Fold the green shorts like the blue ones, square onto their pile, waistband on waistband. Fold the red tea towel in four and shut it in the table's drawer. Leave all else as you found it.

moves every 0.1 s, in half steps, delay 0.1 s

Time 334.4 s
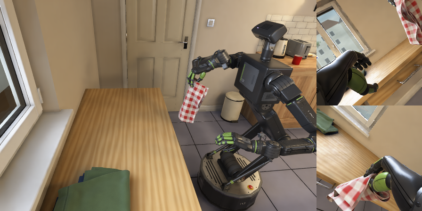C531 R560619516476597496404476486000t511546621i523554625m503559626r487551622l472551609e580613588 L589665439429567522564575481055t515488624i521418625m504418625r487418621l472416609e711648438

L495520519500494502500t500499500r500502500l501502500
L491530529500490502500t500494500i500503500m500502500
L488538537500488502500t500497500m500503500r500503500l500503500
L488544541500486502500t501490500i500505500
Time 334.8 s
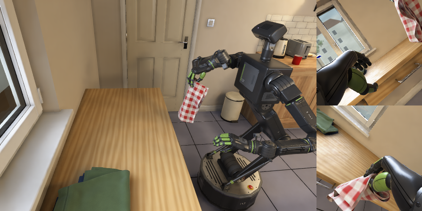C531 R560619516476597496404476486000t511546621i523554625m503559626r487551622l472551609e580613588 L587672444427566517564575485049t515484624i521421625m504420625r487420621l473418609e711653442

L488544541500486502500t500499500i500502500m500503500r500502500l500502500
L488542539502486502500t500493500i500504500
L486542538502486502500t499502500i499500500m500501500r500502500l500502500
L486544538500486502500i500501500m500501500
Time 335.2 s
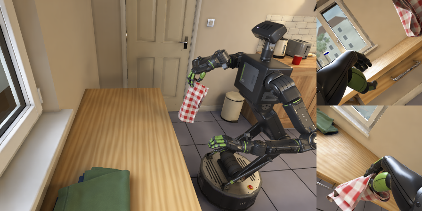C531 R560619516476597496404476486000t511546621i523554625m503559626r487551622l472551609e580613588 L584682452424565509564576493041t515479624i521424625m504423625r487422622l472420609e709662452

L484540538500488502500m500502500r500502500l500502500
L475530543500488500500t500501500
L466524545500490500500m499500500l500501500
L465520545500490500500t501494500i500502500m500501500r500501500
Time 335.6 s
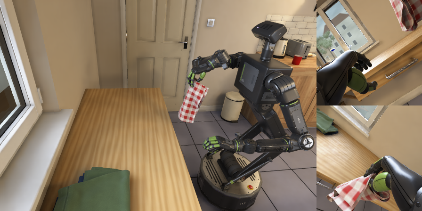C531 R560619516476597496404476486000t511546621i523554625m503559626r487551622l472551609e580613588 L578690461423564502564577499043t515482624i521424625m504424625r487424622l472422609e705670460

L465520543500490500500t501500500i499500500m501500500r500501500l500501500
L465520545498490500500t501493499i500503500m500503500r500501500e466528535
L466520545500490500500t500501500i500499500m500500501r500502500l500502500e466530545
L466520545500492500500t500496500i500502500m500501500r500501500e466530549
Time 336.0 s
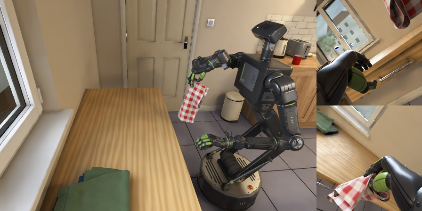C531 R560619516476597496404476486000t511546621i523554625m503559626r487551622l472551609e580613588 L570695470424564496564576504037t516477624i521426625m504426625r487425622l472423609e697676467

L465520543500492500500t499502500i500500501r500501500e465528555
L463522539500492500500i500501500m500501499e463526565
L462524533500492500500i500501500m500501500r500501500e461524577
L459528526500494500500e455522594
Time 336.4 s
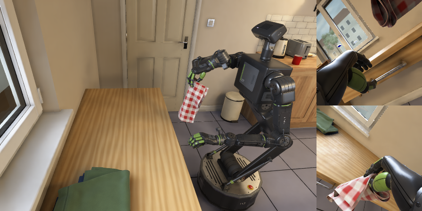C531 R560619516476597496404476486000t511546621i523554625m503559626r487551622l472551609e580613588 L561701478424564492564576507038t515479624i521427625m504426625r487426622l472424609e689682482

L456532519500496500500e445516615
L456536511e436506611
L459540506500498498500e434498583
L467530503e449496542
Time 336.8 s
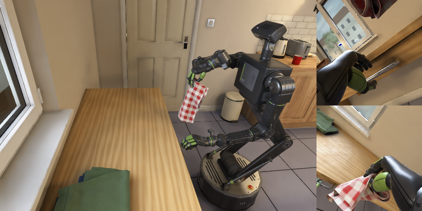C531 R560619516476597496404476486000t511546621i523554625m503559626r487551622l472551609e580613588 L551709481424564490564576509038t515479624i521427625m504427625r487426622l472424609e675684504

L478518499e466498513
L488508498e482500501
Le494500497
hold
